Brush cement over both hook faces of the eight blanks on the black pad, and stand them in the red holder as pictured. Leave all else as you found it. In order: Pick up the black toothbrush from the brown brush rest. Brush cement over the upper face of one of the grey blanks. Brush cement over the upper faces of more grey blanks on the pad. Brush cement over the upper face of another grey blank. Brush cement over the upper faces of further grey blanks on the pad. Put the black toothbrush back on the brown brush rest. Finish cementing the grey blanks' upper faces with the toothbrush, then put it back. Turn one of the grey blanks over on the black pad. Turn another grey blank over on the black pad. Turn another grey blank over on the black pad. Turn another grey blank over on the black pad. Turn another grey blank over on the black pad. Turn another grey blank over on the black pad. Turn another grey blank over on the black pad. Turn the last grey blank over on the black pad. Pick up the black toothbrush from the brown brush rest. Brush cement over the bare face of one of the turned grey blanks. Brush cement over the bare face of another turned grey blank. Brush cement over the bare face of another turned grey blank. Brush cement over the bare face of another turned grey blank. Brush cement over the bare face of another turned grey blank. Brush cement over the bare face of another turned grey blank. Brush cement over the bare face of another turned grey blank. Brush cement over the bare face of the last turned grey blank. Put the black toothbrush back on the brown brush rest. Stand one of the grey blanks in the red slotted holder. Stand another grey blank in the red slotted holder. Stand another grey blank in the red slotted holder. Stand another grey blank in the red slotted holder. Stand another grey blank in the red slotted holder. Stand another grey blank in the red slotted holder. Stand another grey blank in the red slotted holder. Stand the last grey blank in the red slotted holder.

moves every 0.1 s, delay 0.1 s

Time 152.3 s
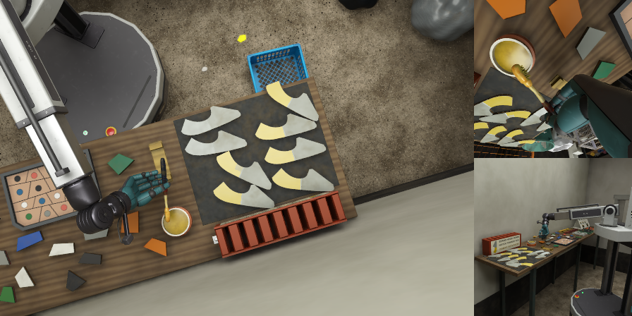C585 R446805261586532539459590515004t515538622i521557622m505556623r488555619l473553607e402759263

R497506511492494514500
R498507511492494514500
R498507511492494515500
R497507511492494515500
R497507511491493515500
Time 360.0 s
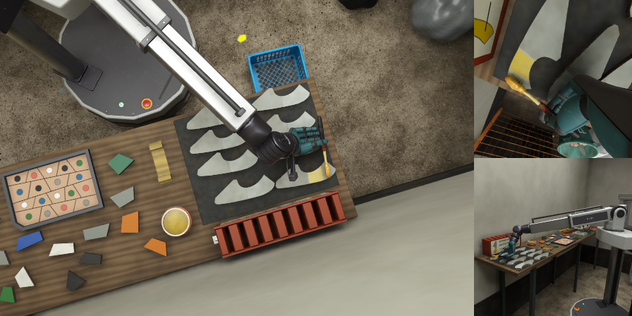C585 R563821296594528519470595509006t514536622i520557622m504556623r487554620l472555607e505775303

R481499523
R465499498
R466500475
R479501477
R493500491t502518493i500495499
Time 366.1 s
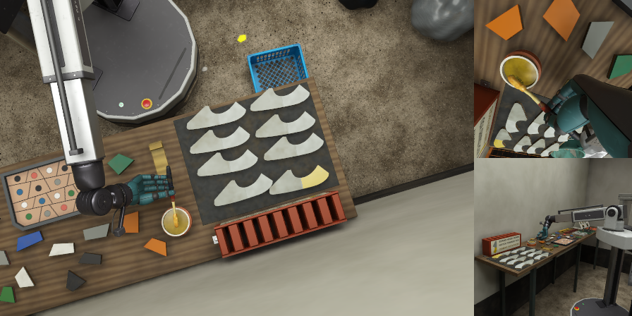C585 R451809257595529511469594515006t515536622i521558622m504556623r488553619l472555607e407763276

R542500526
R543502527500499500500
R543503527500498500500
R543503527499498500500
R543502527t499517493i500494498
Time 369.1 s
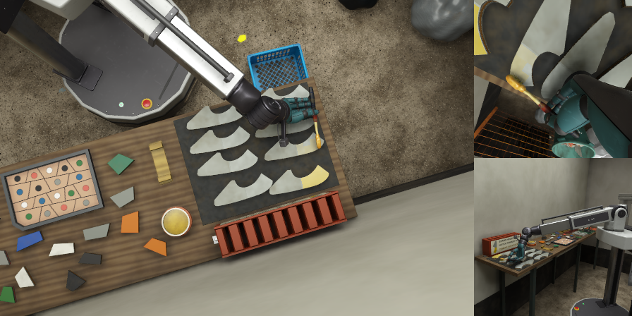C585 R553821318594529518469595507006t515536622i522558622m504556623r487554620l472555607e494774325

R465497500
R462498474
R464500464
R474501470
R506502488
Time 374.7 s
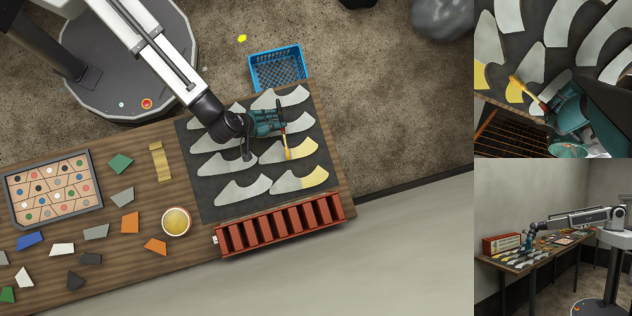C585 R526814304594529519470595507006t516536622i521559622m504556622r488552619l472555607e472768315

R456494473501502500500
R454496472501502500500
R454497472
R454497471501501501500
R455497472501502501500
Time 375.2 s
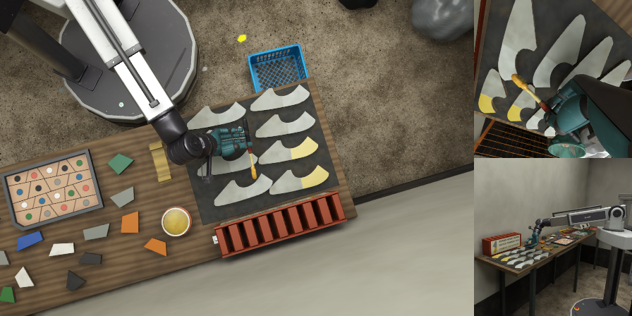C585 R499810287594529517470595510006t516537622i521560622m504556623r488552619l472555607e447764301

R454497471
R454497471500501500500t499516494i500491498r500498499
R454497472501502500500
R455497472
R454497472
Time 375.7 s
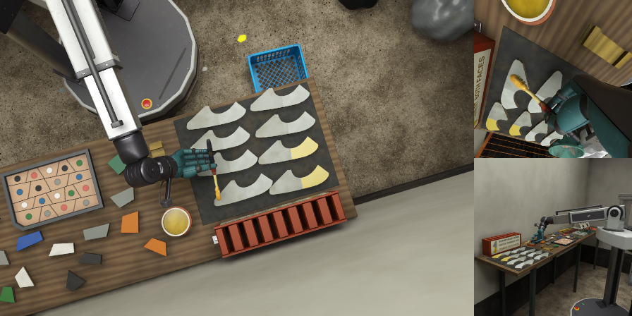C585 R475809273595528514470595512006t516537622i521559622m504556623r487552619l472555607e430763291

R455497472500502501500
R455498472501502501500
R461503474501501500500
R468510476500501500500
R482516483
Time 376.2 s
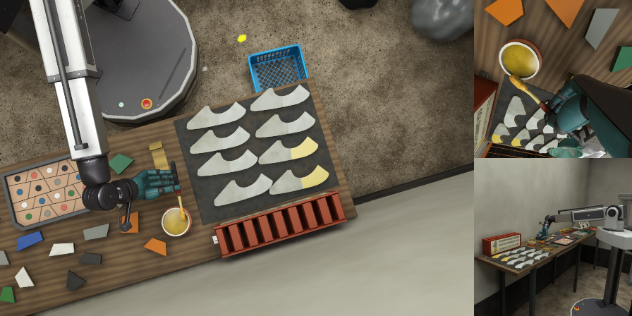C585 R451809258595528513470594514006t515537622i521559622m504556623r487552619l472555607e409763277

R494519491
R500513496
hold
Ri500494498
hold
hold
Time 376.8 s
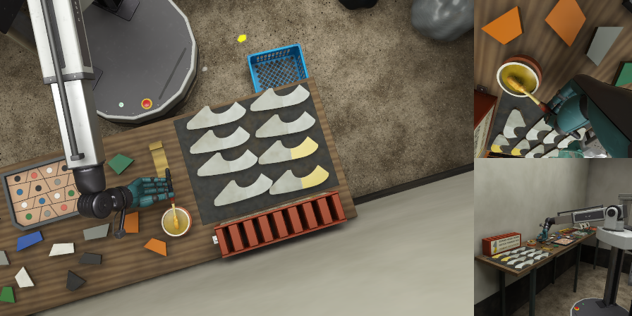C585 R448815255595529512470594514006t515536622i522558622m504556623r487553619l472555607e405768273

hold
R501489502
R503480506500501501500
R515481517
R529488528
R538495534500499500500
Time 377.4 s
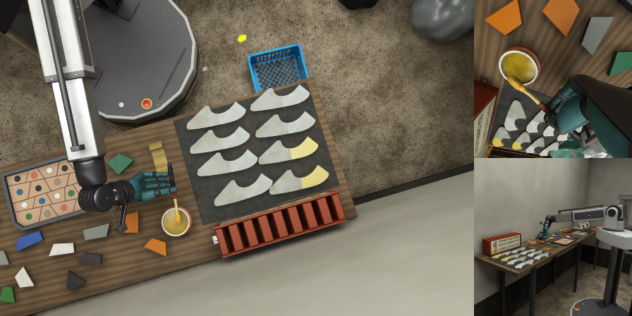C585 R454808262595530511469594514006t515536622i522558622m504556623r487553619l472555607e410762280

R539500535499498500500
R540503535
R540503535500498499500
R539503535500498499500
R539502535
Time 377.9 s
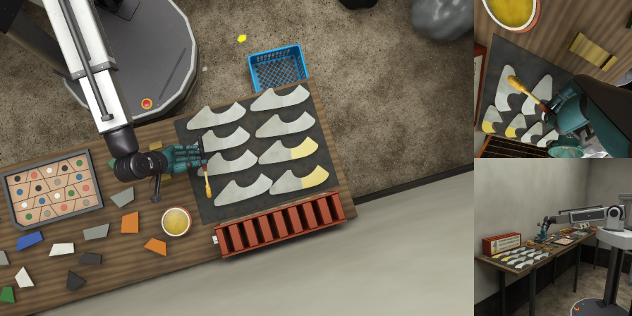C585 R474808279595529513469594512006t515536622i522558622m504556623r487553619l472555607e424762294

R540502535499499500500
R540503534499498500500
R539503534
R539502535500498500500
R539502534
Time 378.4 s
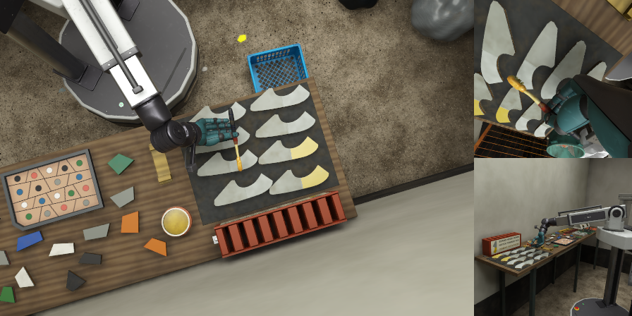C585 R495810299594529515469595510006t515536622i522558622m504556623r487553619l472555607e442763311

R540503534499499500500
R539503534499498500500
R539504534
R538507533
R535510531500499500500t500517492i499494498m500496498r501497499
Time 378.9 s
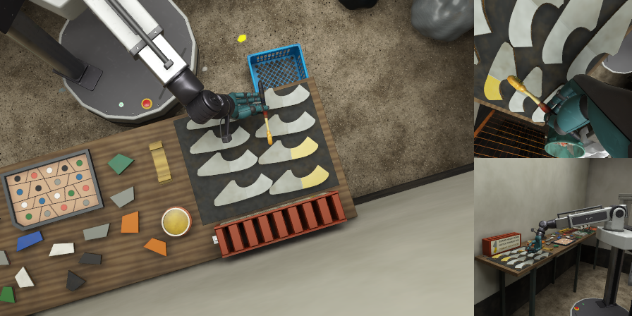C585 R519812320594530517469595508006t515536622i522558622m504556623r487553619l472555607e463765330

R528511524
R519510515
R509506507
hold
R500500499
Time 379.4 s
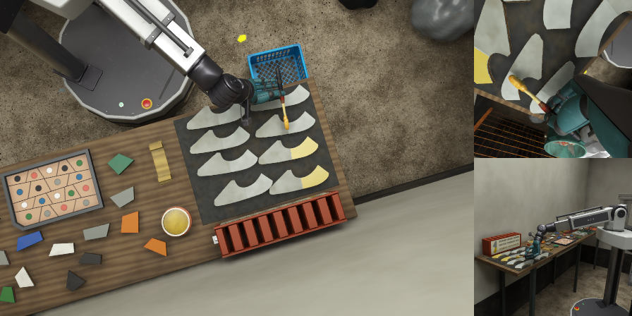C585 R528816328594530518469595508006t515537622i521559622m504556622r488553619l472555607e471768336

hold
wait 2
R502511500497499502500
R506520500494499503500
R522514498495499502500
R538504498
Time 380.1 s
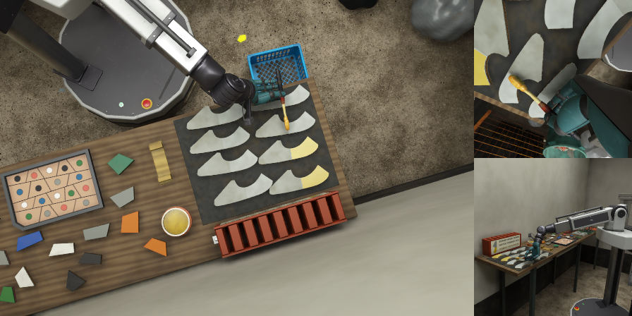C585 R529820328593532517467594503006t515536622i521558622m504556622r488553619l472555607e472771337

R547502507500500501500
R544502519
R514500526
R482498524
R465497500
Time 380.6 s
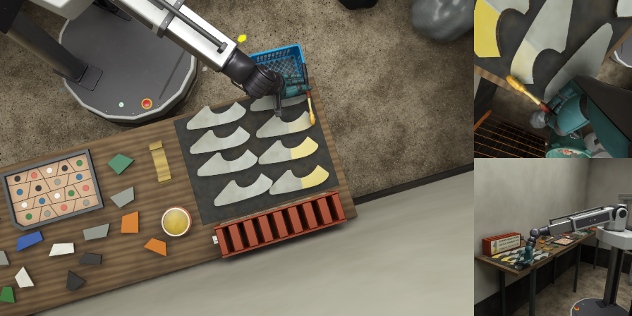C585 R547822334592534517465594502006t514536622i521558622m504556623r487554619l472555607e489772342

R462497475
R464499465
R473501470
R505502487
R537503505
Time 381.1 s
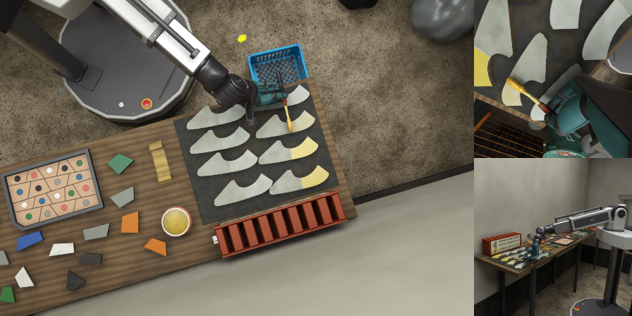C585 R529821325593533517466594502006t515536622i521558622m504556623r488554619l472555607e473771335

R551503517
R546502523
R515500526
R483498524
R465496500
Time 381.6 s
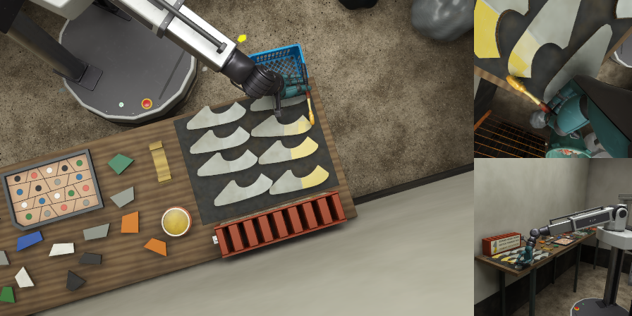C585 R547822334592534517465594502006t514536622i521558622m504556623r487554619l472555607e489772342

R462497475
R464499465
R473501470
R505502487
R537503505
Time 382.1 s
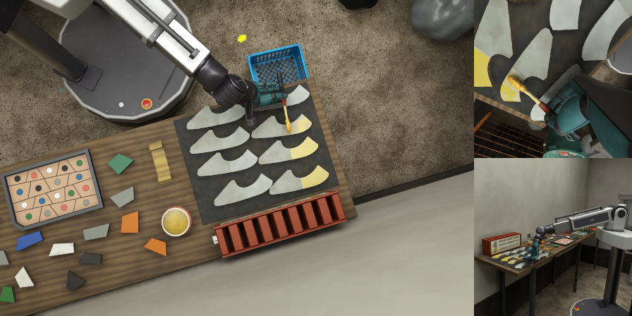C585 R529821325593533517466594502006t515536622i521558622m504556623r488554619l472555607e473771335

R551503517
R546502523
R516500526
R483498523
R465497500
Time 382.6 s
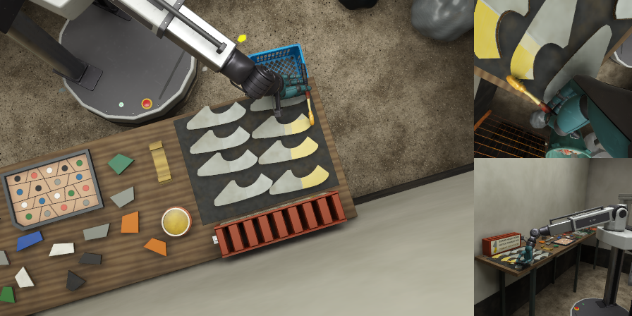C585 R547822334592534517465594502006t514536622i521558622m504556623r487554619l472555607e489772341

R462497476
R464499466
R473501470
R505502487
R537503505
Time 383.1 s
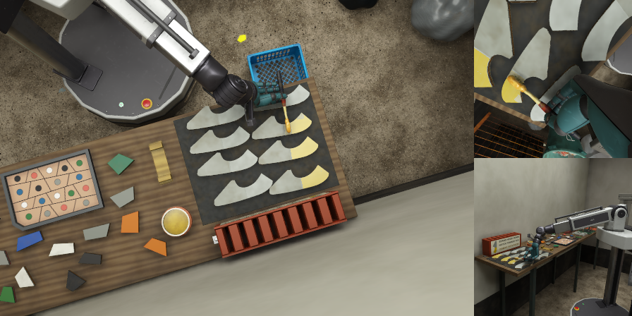C585 R528821325593533517466594502006t515536622i521558622m504556623r488554619l472555607e472771335

R551503516
R546502523
R515500526
R483498523
R465497500
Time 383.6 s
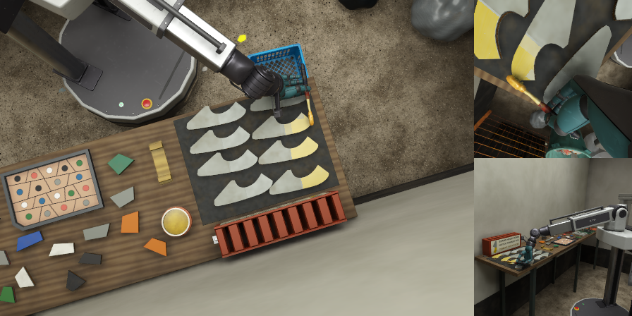C585 R547822334592534517465594502006t514536622i521558622m504556623r487554619l472555607e489772341

R462497476
R466498470
R471497476
R478487482
R481477484
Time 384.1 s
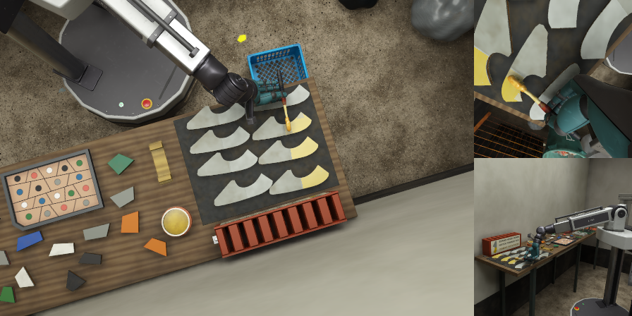C585 R527819326593534517466594502006t515537622i521558622m504556623r488554619l472555607e470768335

R475480478500501500500
R467489470501502500500
R463494466
R462497465501501500500t501516494i500493498
R462498465501501500500
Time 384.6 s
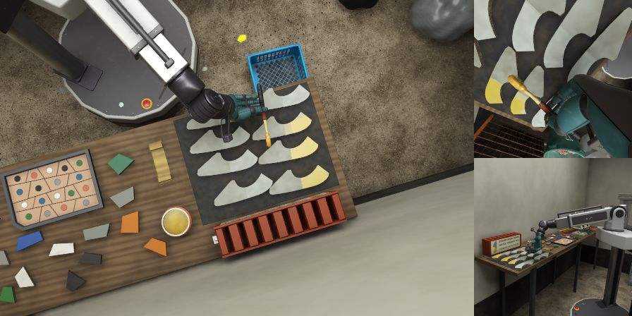C585 R512812313593533516466594503006t515537622i521558622m504556623r488553619l472555607e458763326

R462498465501502500500
R462497465
R461497465501501501500
R462497465501501501500
R462497465500502500500
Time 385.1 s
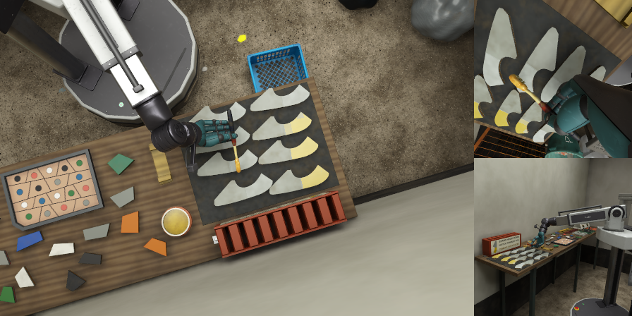C585 R490810294593533515466594506006t515537622i521559622m504556623r488553619l472555607e441762310

R462498465500502500500
R462498465501501501500
R462497465501501501500
R462497465501502500500
R462497465501502500500
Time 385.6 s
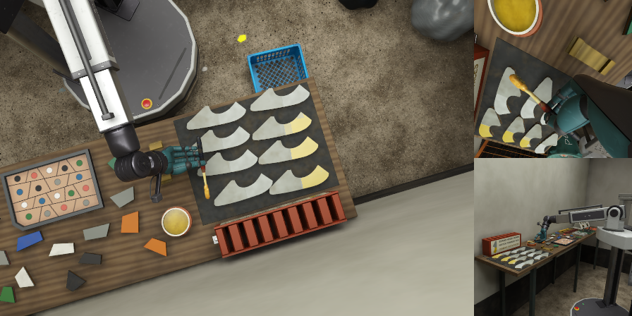C585 R469808275593533513465593508006t515537622i521559622m504556623r488553619l472555607e423761293

R463499466
R468504468500501501500
R475511473
R486517482500501500500
R496518490t499515494i499491498r500498499
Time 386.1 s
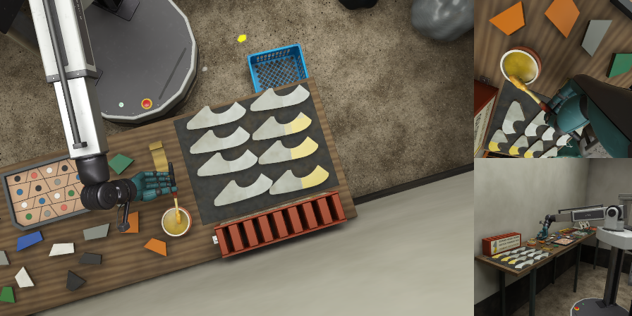C585 R449811256594533512465593510006t515537622i521559622m504556623r488553619l472555607e407764275

R501512496
hold
hold
hold
hold
hold
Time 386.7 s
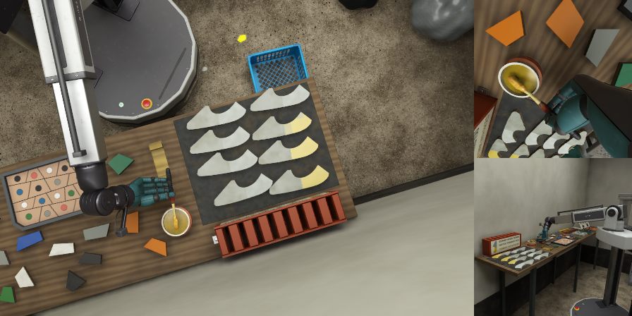C585 R448815255594533511466593510006t515537622i520558622m504556623r487553619l472555607e407767274

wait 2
R502489502501500501500
R504480506
R515482517
R527488527499499500500
R536494533
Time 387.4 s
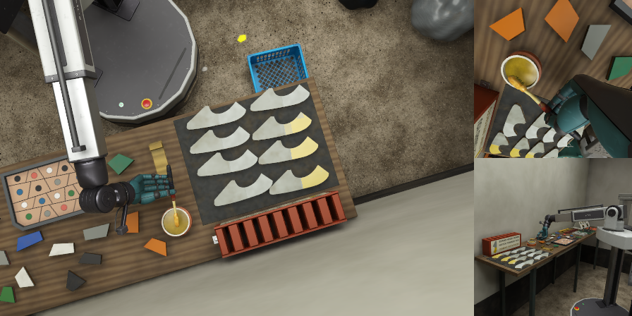C585 R453808260593534511465593511006t515537622i520558622m504556623r487553619l472555607e412760281

R539500534499499500500
R539503534
R538503534499498500500
R539503535
R539503535500498500500
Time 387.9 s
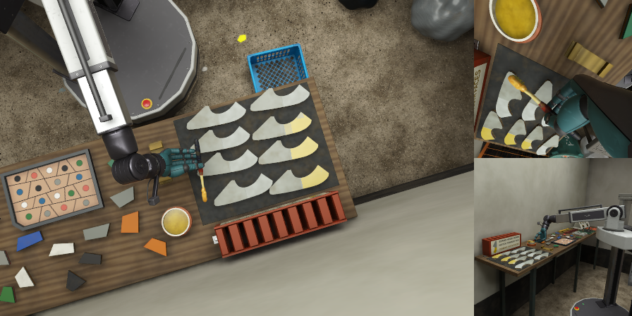C585 R473808278593535513464593508006t515537622i520558622m504556623r487553619l472555607e429760298

R539503535499498500500
R538503534
R538502534500499499500
R538502533500498499500
R539503534499498500500
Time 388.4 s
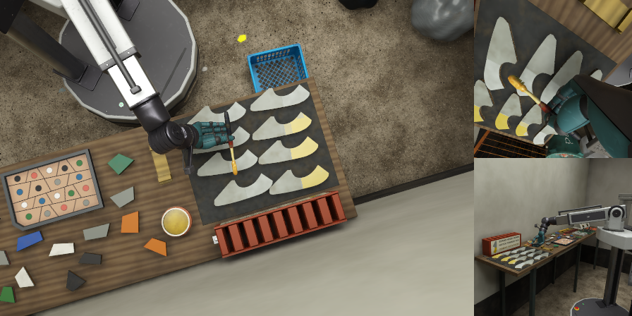C585 R492810296593534514465593506006t515537622i520558622m504556623r487553619l472555607e443761312

R539503534
R538503534499499500500
R538504533499498500500
R537507532
R535510530500499499500
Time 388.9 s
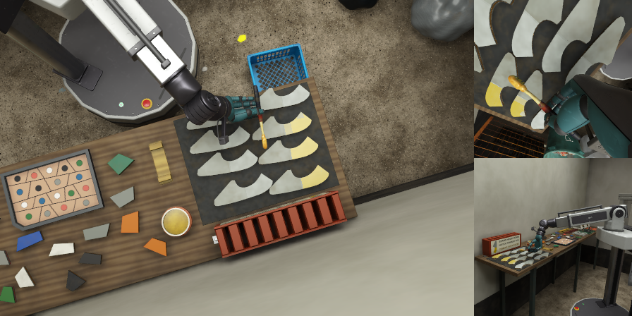C585 R516812317592535516464593503006t515537622i520558622m504556623r487553619l472555607e464763330

R527511523
R518509515
R509505507
hold
R500501499
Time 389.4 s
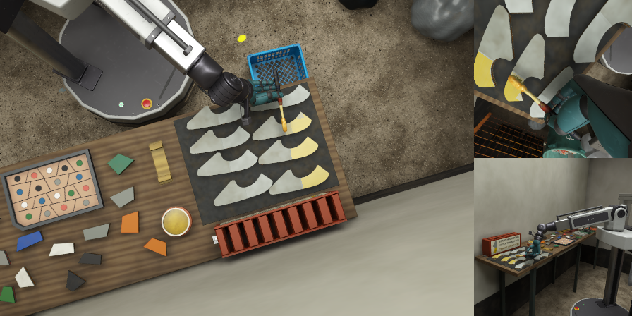C585 R527816326593534517465594502006t515537622i520558622m504556623r487553619l472555607e471766336

hold
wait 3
R499500499
hold
hold
hold
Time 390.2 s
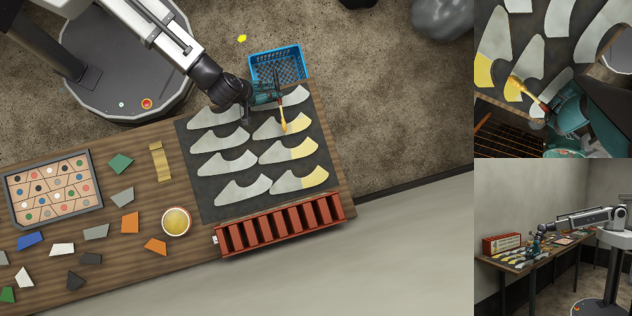C585 R526816326593534517465594503006t515537622i520558622m504556623r487553619l472555607e470766336

R501511499501500500500
R504520499503500499500
R518515502
R533505507
R537501520i500494498r501498499
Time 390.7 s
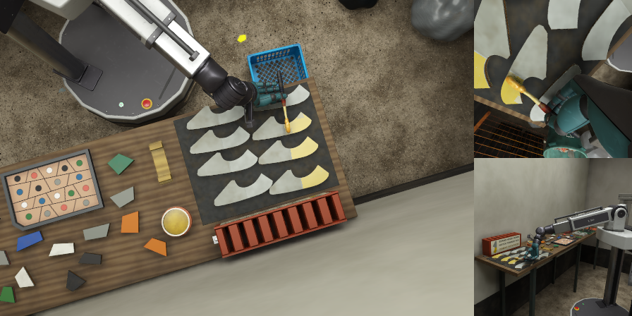C585 R534821328593533518466594505006t514536622i520558622m504556623r487554619l472555607e477772336

R531501529
R511499523
R490498510
R474497489
R467498471
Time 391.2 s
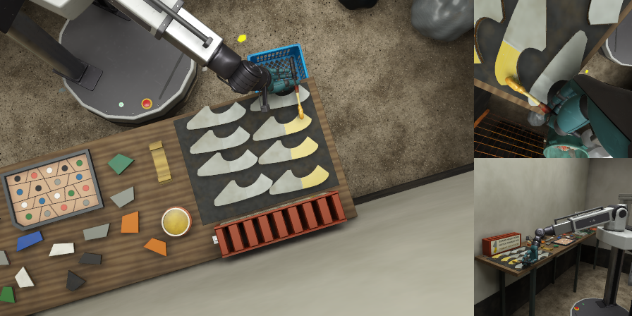C585 R536821335593533517466594505006t514536622i521558622m504556623r488555619l472555607e478771342

R466500466
R473502471
R504503490
R534503509
R544502526
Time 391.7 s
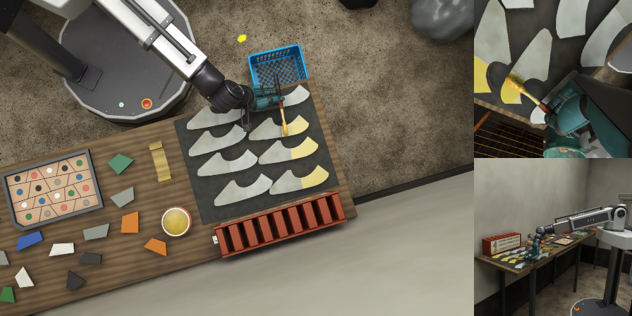C585 R532822326593533518466594505006t514536622i521558622m504556623r488555619l472555607e476772334

R537500535
R513498528
R490498511
R474498488
R467498471
